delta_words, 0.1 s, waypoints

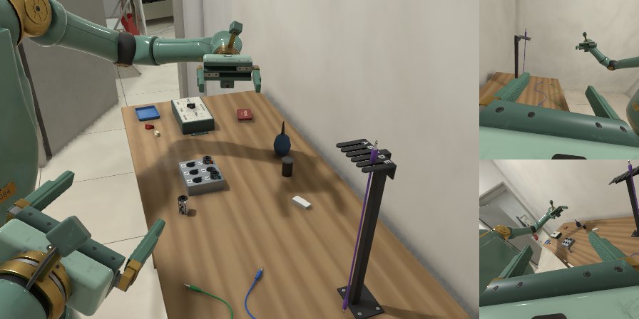R -150 313 399, 26 7 96, 89 38 -26, 110. L -21 360 879, 8 7 -99, -100 -4 -8, 110. Base. Camera 693, 0 53 85, 100 0 0

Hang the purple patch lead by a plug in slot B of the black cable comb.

R right 0 L right 0 B508493513
